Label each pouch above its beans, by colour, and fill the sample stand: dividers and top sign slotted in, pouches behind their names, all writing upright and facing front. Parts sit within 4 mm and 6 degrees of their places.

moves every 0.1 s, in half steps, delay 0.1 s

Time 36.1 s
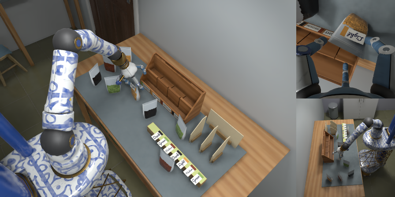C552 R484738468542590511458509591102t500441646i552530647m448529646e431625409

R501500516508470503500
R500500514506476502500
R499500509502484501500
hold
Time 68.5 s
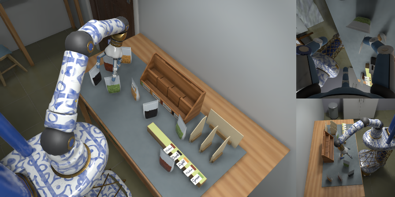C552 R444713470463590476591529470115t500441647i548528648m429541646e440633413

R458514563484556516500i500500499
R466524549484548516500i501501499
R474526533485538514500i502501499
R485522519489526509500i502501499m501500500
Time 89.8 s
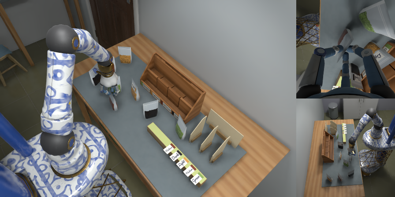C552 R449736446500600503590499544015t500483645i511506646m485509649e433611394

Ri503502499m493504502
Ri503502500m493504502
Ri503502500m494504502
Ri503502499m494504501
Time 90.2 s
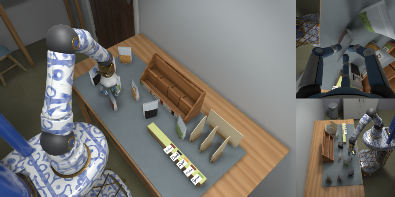C552 R449736446500600503590499544025t500479646i514508645m478513651e433611394

Ri503502500m494503501
R500496500i509505501m489506501
R500476500i510505501m489506500
R500458497i510505501m489506500
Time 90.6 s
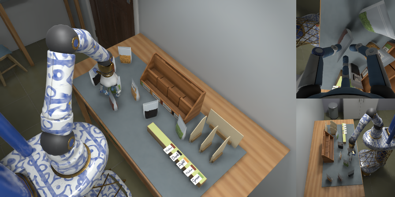C552 R449735446499600503590499544035t500479646i519511646m470517652e433611394

R503456492496492495500i510506501m490506499
R512464486490482490500i509505501m489506499
R527474468483470486500m489506498
R545484446477460481500m489506498
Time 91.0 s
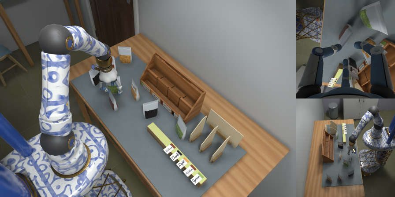C552 R452726442506600497583496555055t500479646i531518647m456525651e430606388

R565496428472456481500m489506498
R574510418469454481500m489507497
R581526412468454483500m489506497e499508512
R581536412468456483500m492505497e502516526
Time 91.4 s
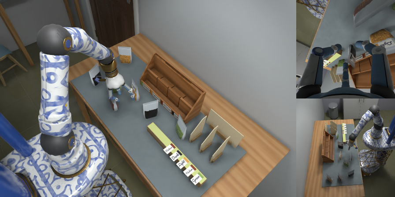C552 R468728424523596482559501580066t500479646i532518647m444533649e431606388

R581542415465456483500m495503498
R581546415463458486500
R580546414462460488500
R581544412459460489500
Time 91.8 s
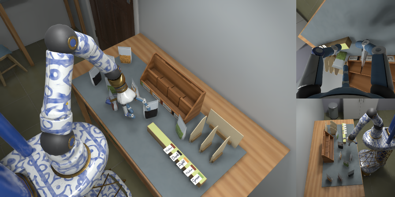C552 R486737405540586468533520592069t500479646i532518647m439535647e433613396

R579542411458462490500
R580542410457464492500
R579542411456466493500
R581542412455468495500
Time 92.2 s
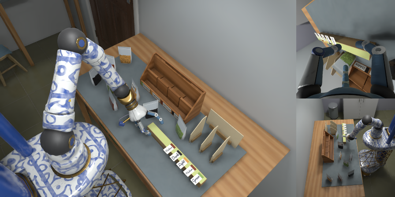C552 R504746386555571456510548587070t500479646i532518647m439535647e436628411

R574536422456472496500
R561530433462476498500
R543522452473484501500
R528514471483490500500
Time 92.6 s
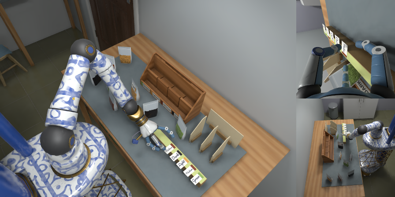C552 R518752372564557448496569572070t500479646i532518647m439535647e438648422

R513508485491494499500
R503502495
hold
hold
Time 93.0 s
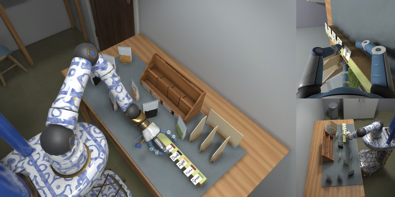C552 R519753370565555448495572569070t500479646i532518647m439535647e437652423

hold
Rt500509502i494497502
hold
Rt500510500i494496502
Rt500507499i494496502
Ri494496502
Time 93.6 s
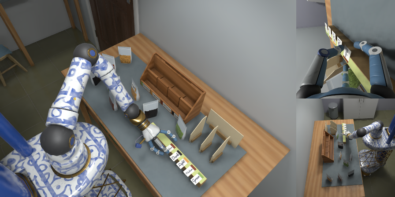C552 R519753370565555448495572569060t500488648i527516649m439535647e437652423

Ri492496500
Ri490495499
Ri489494498
Ri490494498
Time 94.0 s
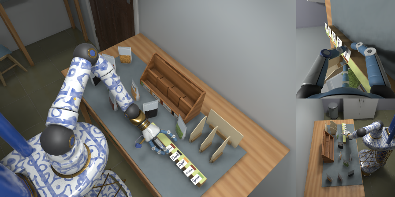C552 R519753370565555448495572569051t500492647i520511650m439535647e437652423

Ri490494497
hold
hold
R500496500t500500499i495497498
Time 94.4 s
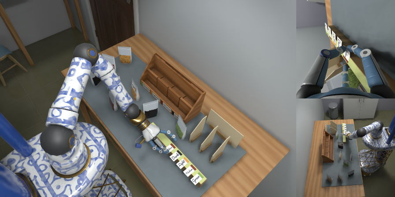C552 R519753370565555448495572569044t500492647i510505648m439535647e437652423

R502492501i493496497
R500488500t500500498i491495495
R500486500i490495494
R500476500t500502499i490496494
